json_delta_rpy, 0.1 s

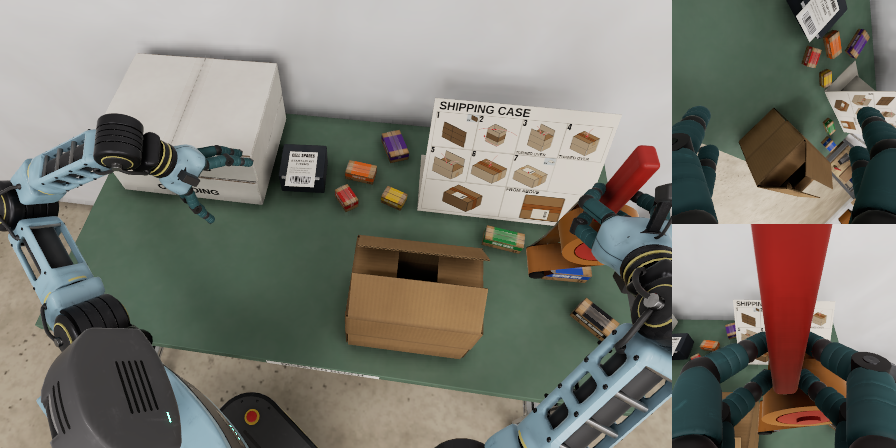R 678 -273 532, 74 51 -44, 58 -82 3, 15, tips 18 -15 130, 19 17 130, -19 17 131, -19 -15 131. L 402 273 340, 50 -20 -85, 86 0 51, 112, tips 19 66 131, 19 -66 131, -19 -66 131, -19 66 131. Base. Camera 191 -250 1062, 35 36 -86, 69 -73 -2

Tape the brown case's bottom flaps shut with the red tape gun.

{"right": {"position": {"x": 0.6, "y": 0.0, "z": -22.9}, "grip": 0.00}, "left": {"position": {"x": 8.3, "y": -21.3, "z": -2.5}, "rotation": {"roll": -3.0, "pitch": 0.6, "yaw": 2.0}, "thumb": {"thumb_x": 0.0, "thumb_y": -3.0, "thumb_z": 0.1}, "index": {"index_x": 0.0, "index_y": 3.8, "index_z": -0.1}, "middle": {"middle_x": 0.0, "middle_y": 3.0, "middle_z": 0.0}, "ring": {"ring_x": 0.0, "ring_y": -4.0, "ring_z": 0.0}}}
